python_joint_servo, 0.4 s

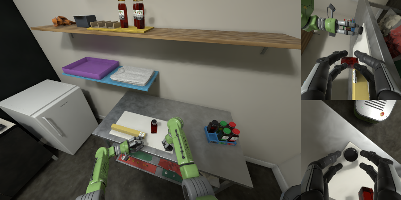R joints -5 -4 43 62 45 -127 -57, 510 -160 55, 0 0 -100, -30 95 0, 46, tips 19 -31 147, 18 31 146, -18 31 147, -18 -31 146. L joints 14 -4 31 42 117 -99 -74, 523 50 82, 34 -94 -10, -15 5 -99, 15, tips 19 15 147, 18 -15 146, -18 -15 146, -18 15 146. Torso joints 769. Base. Camera 117 -2 826, 76 -2 -65, -3 -100 0
right.servo_j([-0.088, -0.065, 0.755, 1.083, 0.783, -2.212, -1.003])
right.gripper.move(0.046)
right.move_thumb(0.019, -0.031, 0.147)
right.move_index(0.018, 0.031, 0.146)
right.move_middle(-0.018, 0.031, 0.147)
right.move_ring(-0.018, -0.031, 0.146)
left.servo_j([0.241, -0.067, 0.535, 0.726, 2.045, -1.726, -1.286])
left.gripper.move(0.015)
left.move_thumb(0.019, 0.015, 0.147)
left.move_index(0.018, -0.015, 0.146)
left.move_middle(-0.018, -0.015, 0.146)
left.move_ring(-0.018, 0.015, 0.146)
torso.move(0.769)
base.move(0.000, 0.000, 0.000)

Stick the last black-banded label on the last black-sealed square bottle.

right.servo_j([-0.089, -0.048, 0.684, 1.072, 0.722, -2.109, -1.065])
right.move_middle(-0.018, 0.031, 0.146)
left.servo_j([0.249, 0.200, 0.349, 0.522, 2.054, -1.735, -1.411])
left.move_thumb(0.019, 0.016, 0.146)
left.move_index(0.018, -0.015, 0.147)
left.move_middle(-0.018, -0.015, 0.147)
left.move_ring(-0.018, 0.015, 0.147)
